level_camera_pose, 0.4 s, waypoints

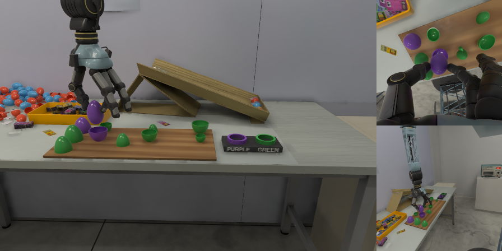R -277 232 782, -1 100 1, 93 1 -37, 38, tips 0 -33 176, 30 95 176, 0 29 178, -30 95 176. Camera 355, 0 35 94, 100 -1 0
R431558446499600501593501463038t500500500i500500500m500500500r500500500

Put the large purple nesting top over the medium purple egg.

R431567445500600500593500464023t500507498m500489497
